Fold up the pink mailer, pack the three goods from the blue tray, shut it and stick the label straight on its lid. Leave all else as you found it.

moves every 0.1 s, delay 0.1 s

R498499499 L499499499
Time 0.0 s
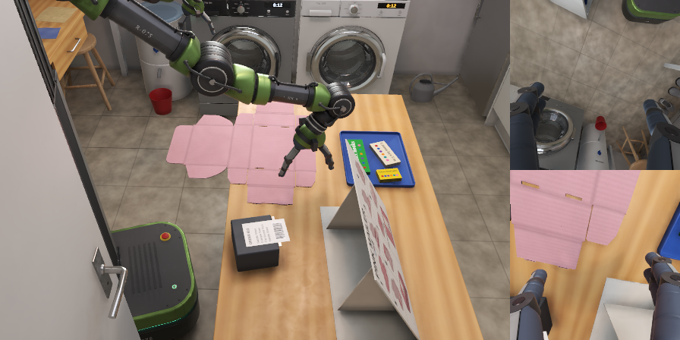C544 R532731494500600500596500527126t500425646i512574647m488574647e467645490 L433731703500600500404500473126t500575645i512426647m488426647e402654638

hold
B500503498
B500506495
B501509493
B501511492
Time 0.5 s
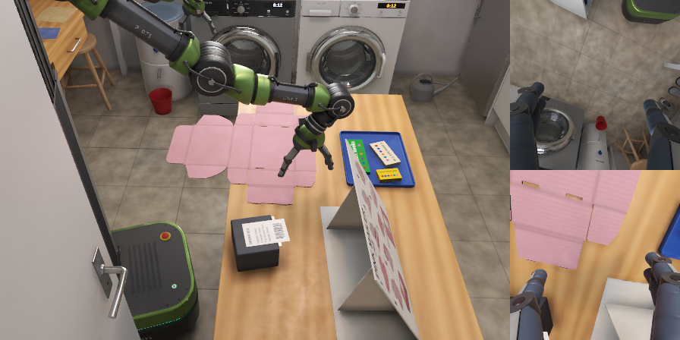C544 R531731494500600500597500525126t500425646i512574647m488574647e466645491 L434731704500600500403500475126t500575645i512426647m488426647e403654639

B501514489
B501517487
B502520485
B502523483
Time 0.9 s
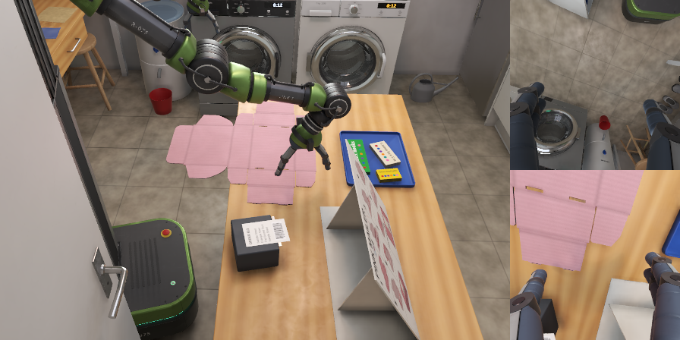C544 R528731495500600500597500522126t500425646i512574647m488574647e464645494 L438731708500600500403500478126t500575645i512426647m488426647e406654645

B502526480
B502528478
B502530477
B503533475
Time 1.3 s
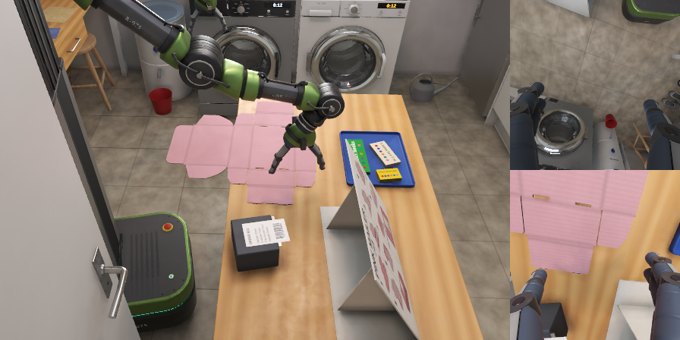C544 R524731496500600500599500516126t500425646i512574647m488574647e459645500 L447731714500600500401500484126t500575645i512426647m488426647e411654654

B503536473
B503538471
B503540469
B504543467
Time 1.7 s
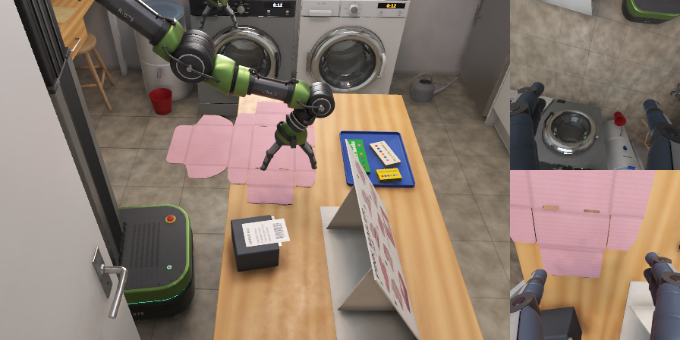C544 R517731499500600500600500508126t500425646i512574647m488574647e453645508 L460731722500600500400500492126t500575645i512426647m488426647e419654666

B505545466
B505547464
B504549463
B504551461
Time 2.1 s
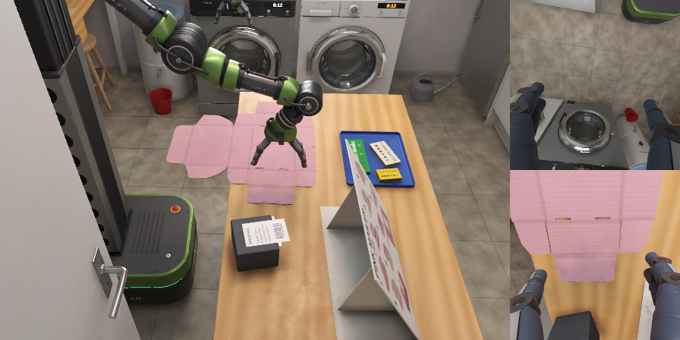C544 R510731502500600500600500497126t500425646i512574647m488574647e447645519 L477731731500600500400500503126t500575645i512426647m488426647e430654679

B505553460
B506555458
R499499500 B506556457
B506558455
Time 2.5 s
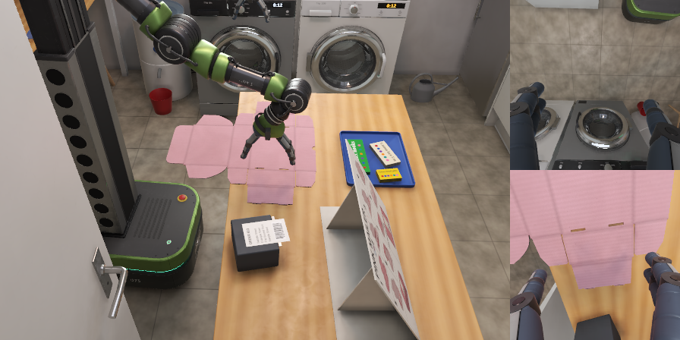C544 R502731508500600500599500485126t500425646i512574647m488574647e442645532 L497731739500600500401500515126t500575645i512426647m488426647e445654694

B506560454
B506561453
B506562453
B507564452
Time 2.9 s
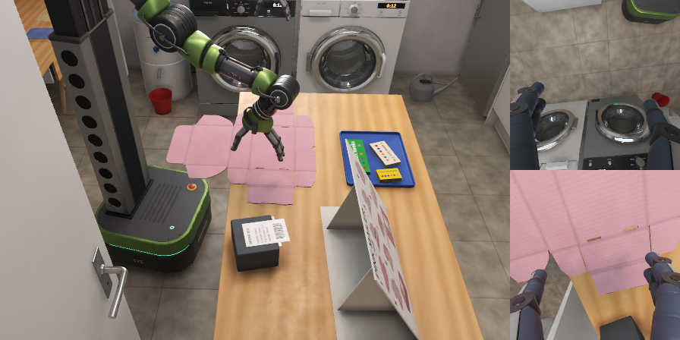C544 R494731515500600500596500471126t500425646i512574647m488574647e437645548 L521731745500600500404500529126t500575645i512426647m488426647e464654707

B507565450
B507565449
B507566449
B508567449
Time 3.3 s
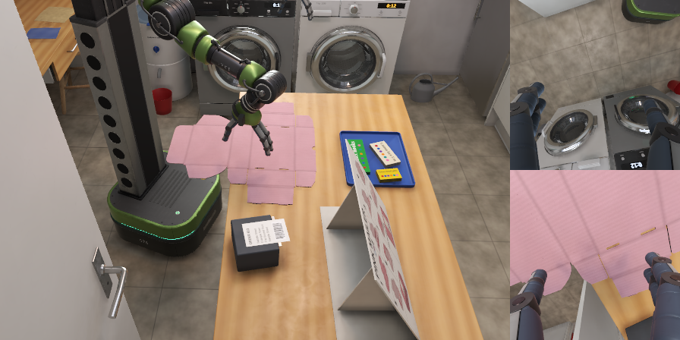C544 R486731524500600500590500457126t500425646i512574647m488574647e435645565 L548731747500600500410500543126t500575645i512426647m488426647e486654718

B508568448
B507569448
B507569447
B508569447
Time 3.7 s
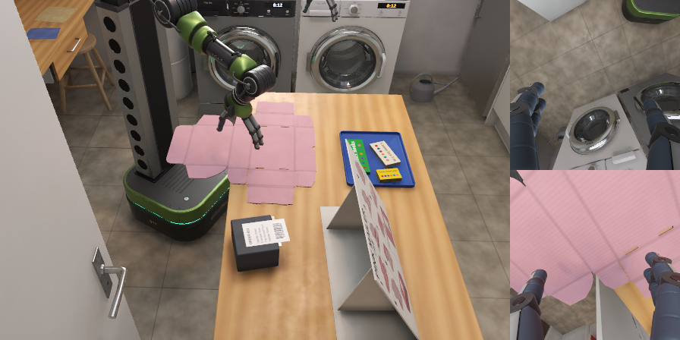C544 R480731535500600500583500444126t500425646i512574647m488574647e436645583 L576731745500600500417500556126t500575645i512426647m488426647e510654727

B508569447
B507569447
B507569447
B508569447
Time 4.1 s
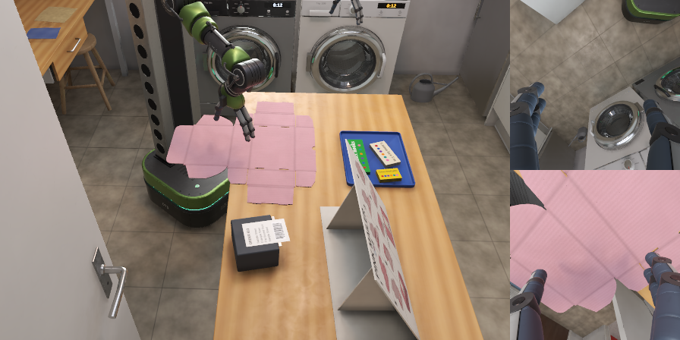C544 R475731546500600500572500431126t500425646i512574647m488574647e440645601 L604731738500600500428500569126t500575645i512426647m488426647e536654731

B508569447
B507568448
B507568448
B507567448
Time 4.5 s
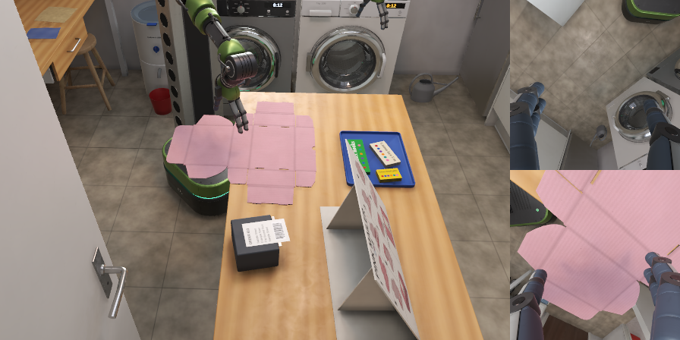C544 R473731558500600500560500420126t500425646i512574647m488574647e446645618 L630731728500600500440500580126t500575645i512426647m488426647e562654731

B507567449
B507566450
B507565450
B507563451
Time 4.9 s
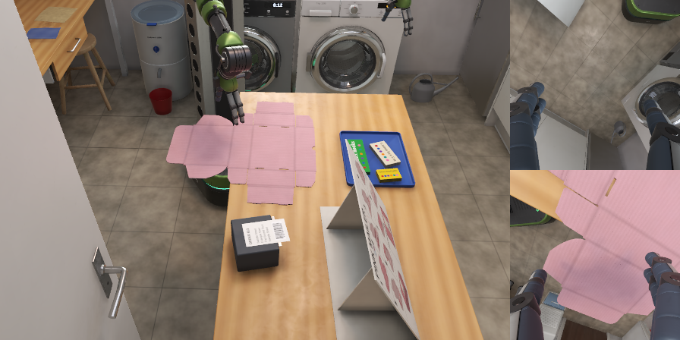C544 R472731570500600500547500412126t500425646i512574647m488574647e455645633 L654731713500600500453500588126t500575645i512426647m488426647e586654727

B507562453
B506561454
B506560454
B506558455
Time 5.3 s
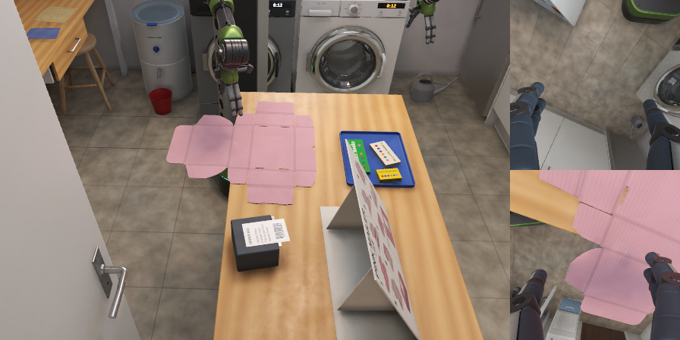C544 R473731581500600500534500406126t500425646i512574647m488574647e465645646 L673731697500600500466500594126t500575645i512426647m488426647e608654720

B506556457
B505554458
B505553459
B505551461
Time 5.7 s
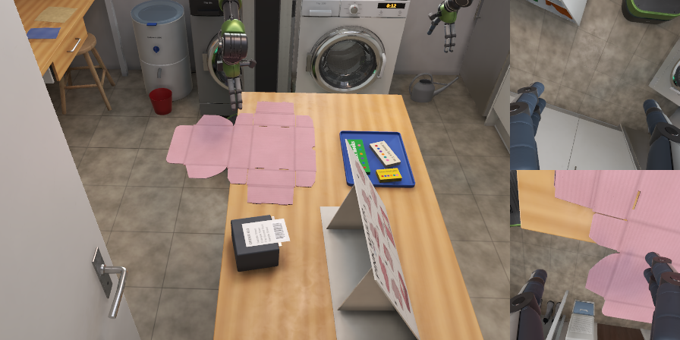C544 R475731592500600500520500402126t500425646i512574647m488574647e475645656 L690731677500600500480500598126t500575645i512426647m488426647e627654711

B505549463
B504547464
B504545465
B504543467
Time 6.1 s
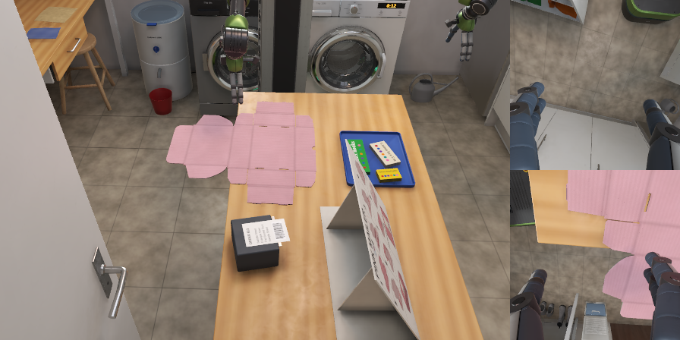C544 R478731599500600500511500401126t500425646i512574647m488574647e485645664 L700731663500600500489500599126t500575645i512426647m488426647e642654702

B504541470
B503538471
B503535473
B503533475
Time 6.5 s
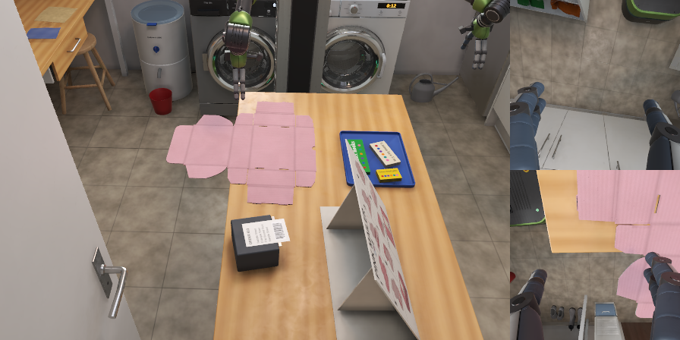C544 R481731606500600500501500400126t500425646i512574647m488574647e494645669 L708731649500600500499500600126t500575645i512426647m488426647e654654693

B503531477
B502528478
B502525480
B501522483
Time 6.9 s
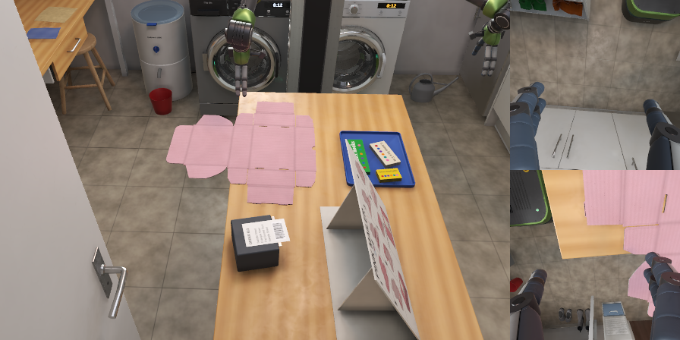C544 R484731610500600500494500400126t500425646i512574647m488574647e501645673 L713731637500600500506500600126t500575645i512426647m488426647e662654686

B501520485
B501517487
B501514489
B501511491
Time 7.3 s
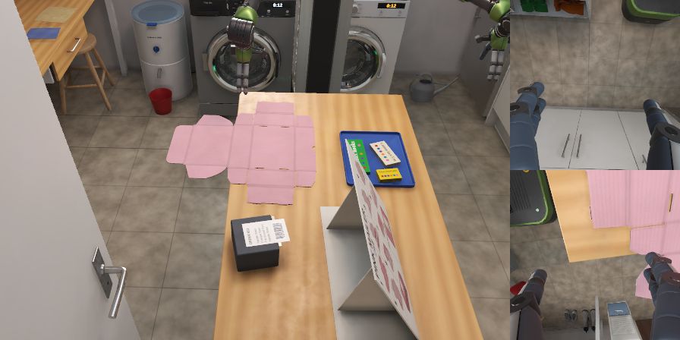C544 R486731613500600500490500400126t500425646i512574647m488574647e505645675 L716731630500600500510500600126t500575645i512426647m488426647e666654682

B501509493
B501506496
B500503498
hold
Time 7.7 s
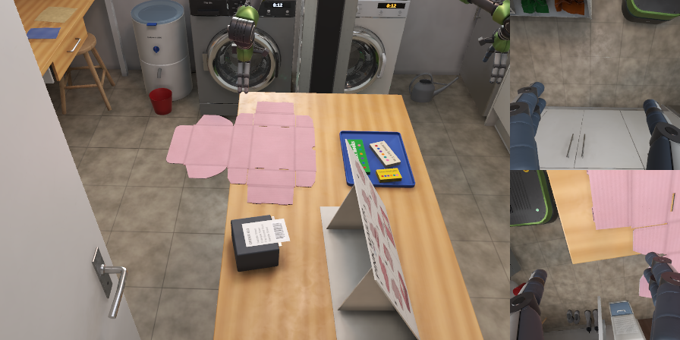C544 R486731614500600500488500401126t500425646i512574647m488574647e506645675 L717731627500600500512500599126t500575645i512426647m488426647e668654680

hold
hold
hold
hold
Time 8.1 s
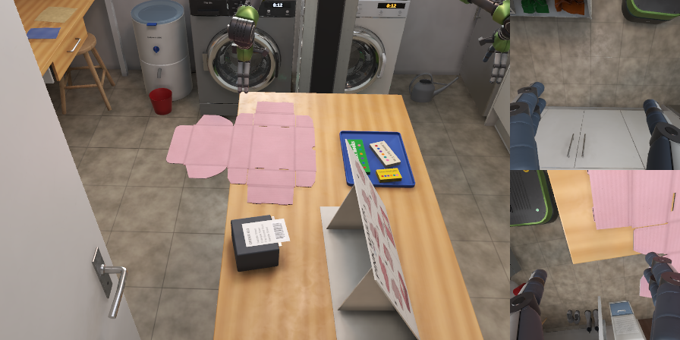C544 R486731615500600500488500401126t500425646i512574647m488574647e506645676 L717731627500600500512500599126t500575645i512426647m488426647e668654680

hold
hold
hold
hold
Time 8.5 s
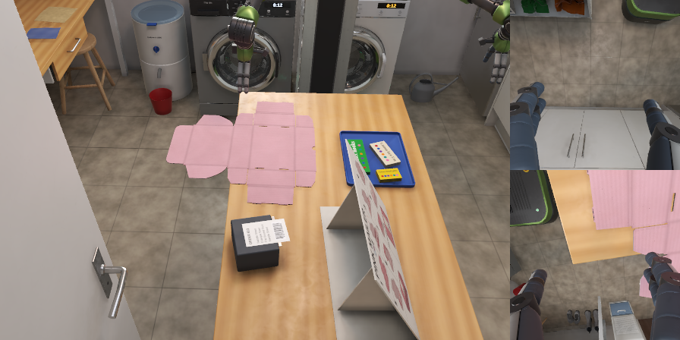C544 R486731614500600500488500401126t500425646i512574647m488574647e506645675 L717731627500600500512500599126t500575645i512426647m488426647e668654680

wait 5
R500498500499501501500t500501500i500499500m500499500 L498498497499499499500
R499495486494508504500t500509500i500491500m500491500 L490494476493494496500
R499491471488517508500t500512500i500488500m500488500 L480489451487488493500
R499486459484523510500t500511500i500489500m500489500 L470484433482482491500
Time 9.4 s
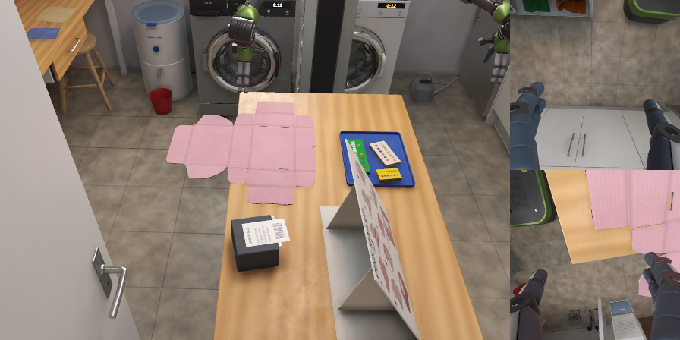C544 R486730612497600497483496401120t500430646i512568647m488568647e507645675 L715730623502600496508504600126t500575645i512426647m488426647e667654678

R500484457483526510500t500510499i500490499m500490499 L464481428481479492500
R501481457483528509500t500511500i500489500m500489500 L458478430481478494500
R503479459483530507500t500511500i500489500m500489500 L454477434482477496500
R505476462483531505500t500512500i500488500m500488500 L449475438483476498500
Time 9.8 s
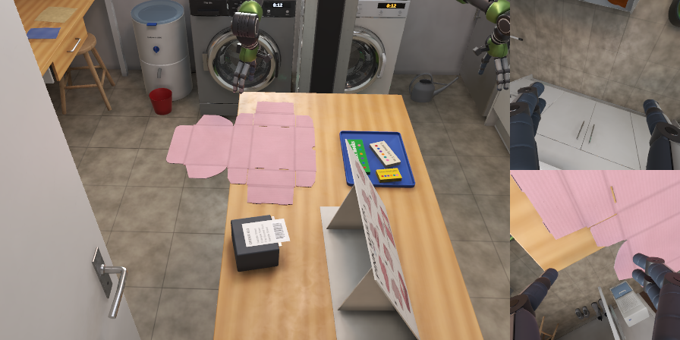C544 R486725596481596481456474414093t500444646i512554647m488554647e509643673 L703724597515596477485525596126t500575645i512426647m488426647e661650671

R508476465484532503500t500511497i500489496m500489496 L445474443485475501500
R510475467485533500500t500511493i500489492m500489492 L440473448486475503500
R512474468486533498500t500513486i500487485m500487485 L436473453488474505500
R515474471487533496500t500512486i500488487m500488487 L431473459490474507500
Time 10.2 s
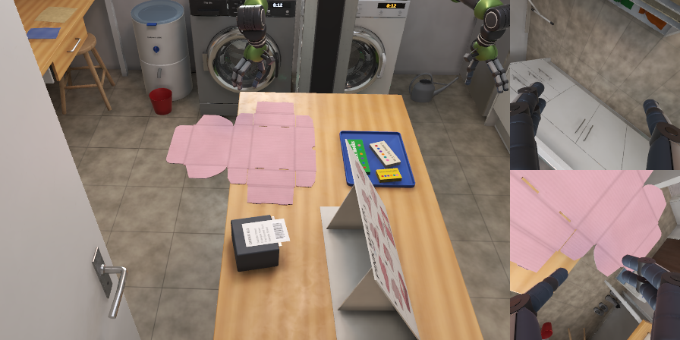C544 R489716583469591474428459443063t500459641i512539641m488539641e511641671 L684715577524591467458541581126t500575645i512426647m488426647e653647664

R517474473488533494500t500509492i500493494m500493494 L428473465492474509500
R520474476489533492500t500504498i500498499m500498499 L425473472495475511500
R522474478490532490500t500501499i500499499m500499499 L423473478497475513500
R524474481491531488500t500501499i500500499m500500499 L421474485500476514500
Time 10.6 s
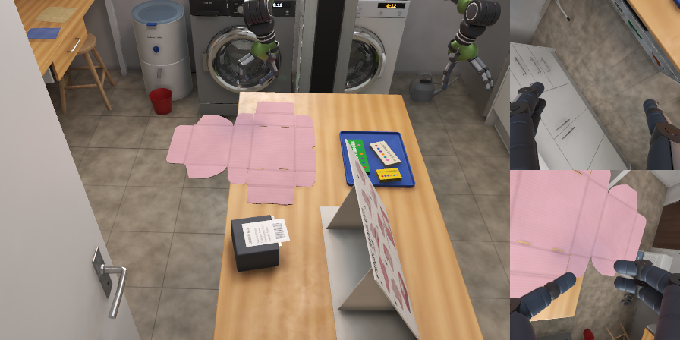C544 R495708573464590475410459482044t500469631i512530632m488530632e513639669 L659706565525591467431541560126t500575645i512426647m488426647e644643658

R526474482492530486500t500508496i500495498m500495498 L420474490502477514500
R528474482493529484500t500502499i500498499m500498499 L419474495504478514500
R530475483494528483500 L419474499506479514500
R530475484495526483500t500497501 L420474504508481515500
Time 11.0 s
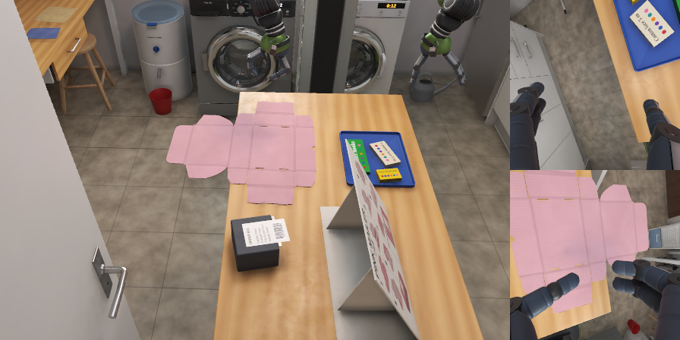C544 R504699565471593478405475519037t500473629i512527631m488527631e515638667 L631698561518595476412527539126t500575645i512426647m488426647e635639654

R531475486496525482500 L421474508509482515500
R533474487496524481500 L422473512510483515500
R532475488497521481500 L426474515511485514500
R523481492498514487500 L448481512508490510500
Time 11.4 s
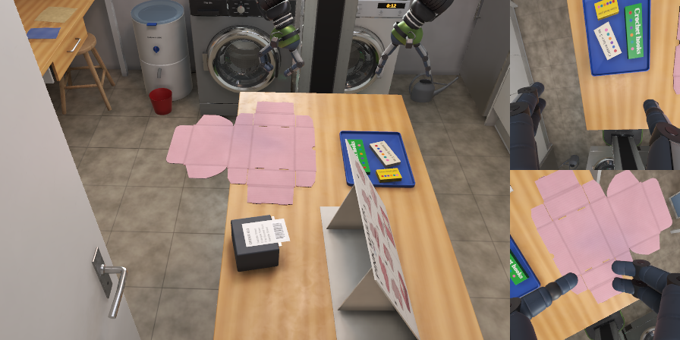C544 R515691560486597481412497548039t500471629i512528630m488528630e517637666 L603689563506599489402508520126t500575645i512426647m488426647e626636653

R512490497499507493500
R504496500 L493497504
hold
hold
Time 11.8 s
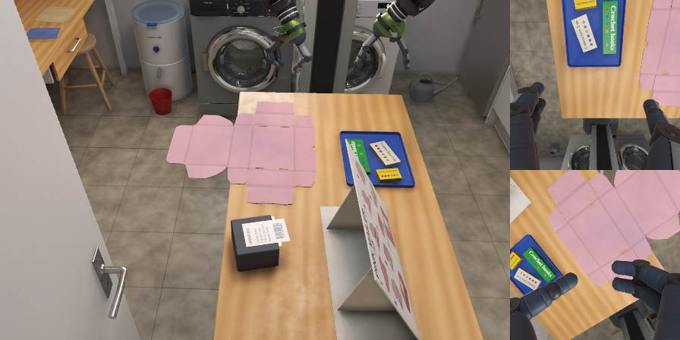C544 R520688558493598481417505556039t500471629i512528630m488528630e518636666 L593686566500600495401501514126t500575645i512426647m488426647e624635652

R500499502
hold
hold
R499499504 L500498503
hold
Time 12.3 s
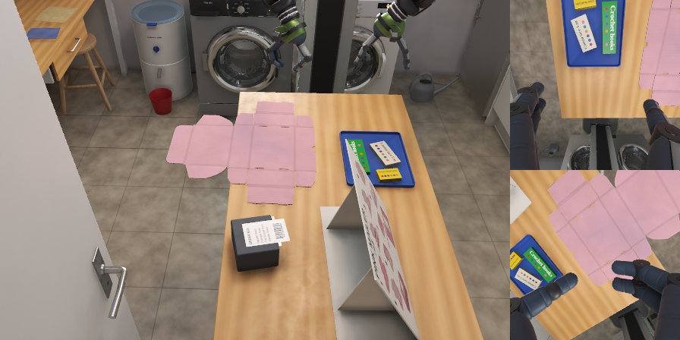C544 R520688558493598480417505556039t500471629i512528630m488528630e518636666 L593686566500600495401500514126t500575645i512426647m488426647e624635652

R500498504
hold
L501499502
hold
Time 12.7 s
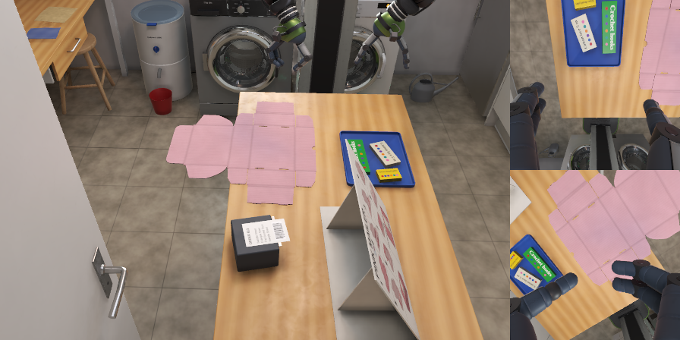C544 R519687559493598480417505556039t500471629i512528630m488528630e518637666 L593686566500600495401500514126t500575645i512426647m488426647e624635653

hold
L500499502
B500504497
B500509492
B500514487
B500519483
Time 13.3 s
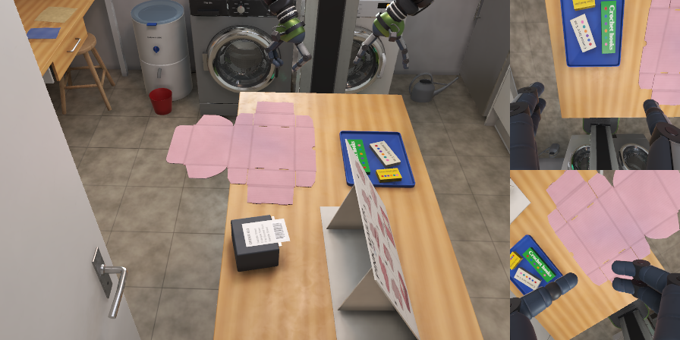C544 R518687560492598481418505558039t500471629i512528630m488528630e519637667 L592686566500600495401501516126t500575645i512426647m488426647e625636651

B500525479
B500530474
B500534470
B501539466
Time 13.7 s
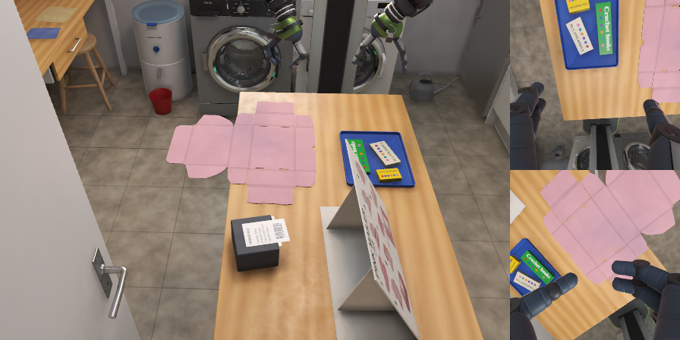C544 R516687563491598481422505563039t500471629i512528630m488528630e525637671 L591686564499600495403500523126t500575645i512426647m488426647e629636647

B501543462
B501547459
B501550456
R502499501 B502554452
